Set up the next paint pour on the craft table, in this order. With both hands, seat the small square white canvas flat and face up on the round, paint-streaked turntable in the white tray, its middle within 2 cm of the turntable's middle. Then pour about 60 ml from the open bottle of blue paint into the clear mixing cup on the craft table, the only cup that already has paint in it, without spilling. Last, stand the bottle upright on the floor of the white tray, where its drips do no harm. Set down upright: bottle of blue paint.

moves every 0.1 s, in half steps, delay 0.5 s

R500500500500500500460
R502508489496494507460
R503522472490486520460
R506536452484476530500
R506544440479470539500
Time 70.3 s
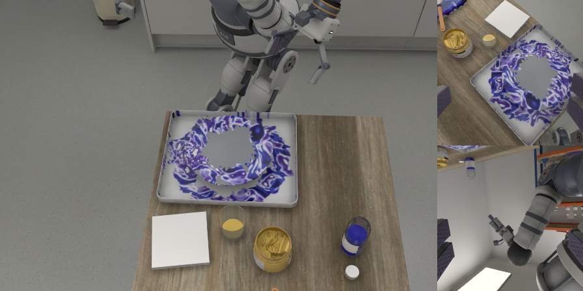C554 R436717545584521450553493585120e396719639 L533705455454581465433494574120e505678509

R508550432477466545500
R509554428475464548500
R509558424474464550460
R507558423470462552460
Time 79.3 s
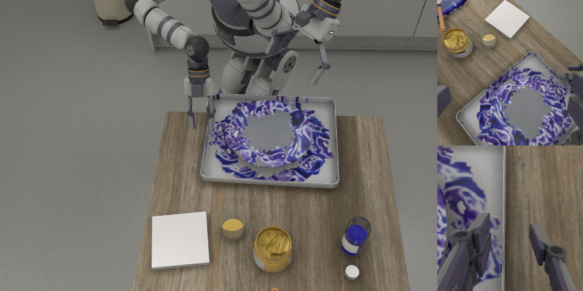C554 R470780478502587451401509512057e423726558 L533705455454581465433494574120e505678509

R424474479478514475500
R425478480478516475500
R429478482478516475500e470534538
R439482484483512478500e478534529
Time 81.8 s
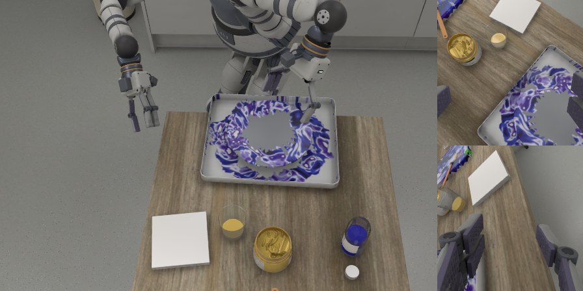C554 R432768468519558421422558523060e401740578 L527722432462587469445506584120e505682500

L368608410473522502500e496536460
L354602420471518508500e498536461
L346592434471514513500e500538462
L340576447472508518500e502538466
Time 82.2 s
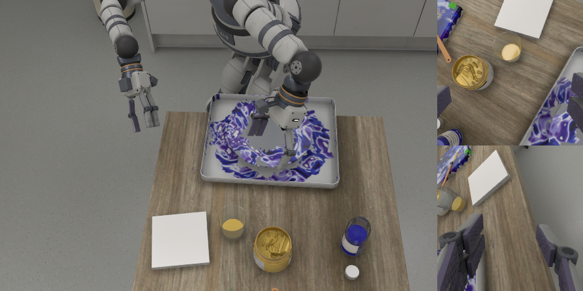C554 R432768468519558421422558523060e401740578 L513741412463587466461519590120e505688493

L338560458472500523500e503540464
L343542465474492527500e505538468
L358524472478486529500e508540467
L376506476482478529500e512538470
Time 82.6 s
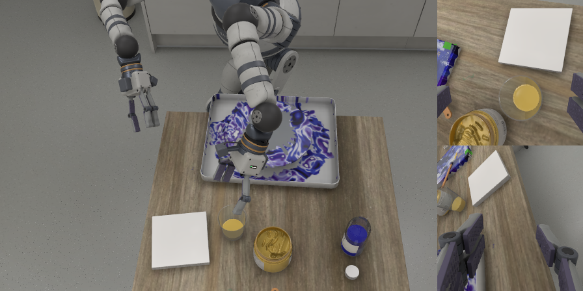C554 R432767468519558421422558523060e401739578 L490759397457581459471531591120e504694486

L399494481488470528500e515536472
L420482482494464529500e518536471
L446478481500460526500e519538472
L468474480508458526500e518536474
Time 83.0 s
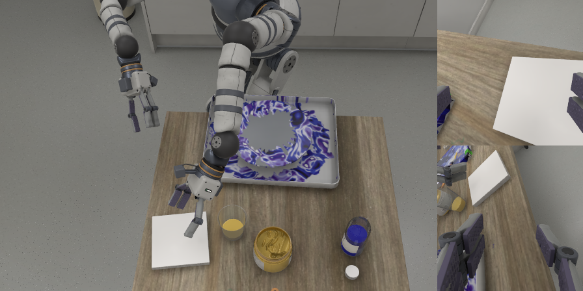C554 R432767468519558421422558523060e401739578 L457771388447564445464542583120e504704478

L492480486515456521500e517534475
L509484489522456518500e516530482
L525490494525458513500e513528482
L533494499529460513500e516522486
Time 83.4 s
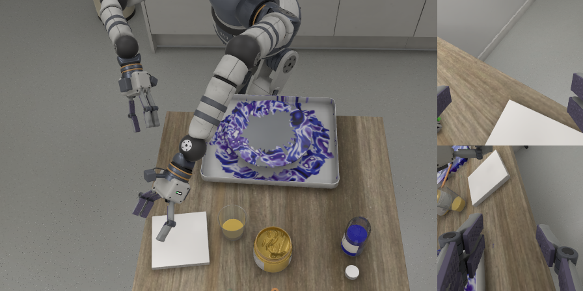C554 R432768468519558421422558523060e401740578 L441770385450553432442538572120e505709475

L541502506533462511500e517526484
L543502510534468509500e518522485
L544506515536472506500e514516492
L542506519535476505500e512514491
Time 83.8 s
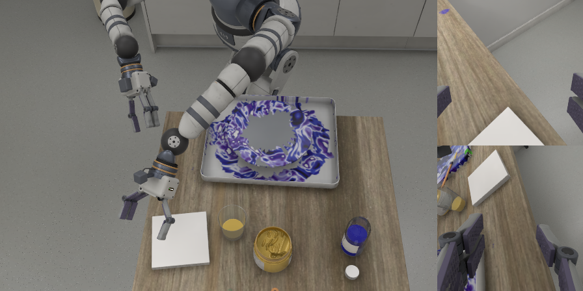C554 R432768468519558421422558523060e401740578 L441766383466556425417521552120e509716470

L538506523532480505500e511512490
L536508522530484504500e512510491
L531506519526488504500e509508494
L525504517522490502500e507506497
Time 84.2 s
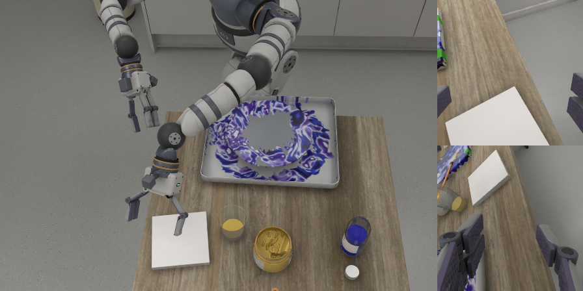C554 R432768468519558421422558523060e401740578 L448766384477569431407506537120e512720468

L518504516518492502500e504506498
L512502512513496501500e501504498
Le500502500
hold
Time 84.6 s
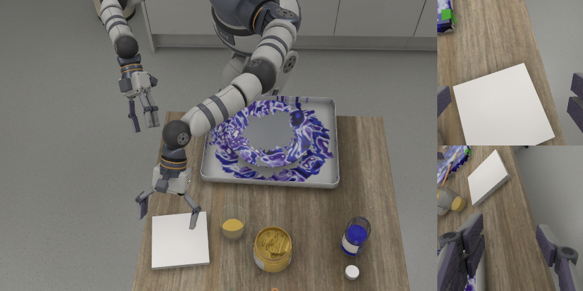C554 R432768468519558421422558523060e401740578 L456767388483581444403496525120e515722466

L500498500500498500500
hold
hold
L499520497500500500460
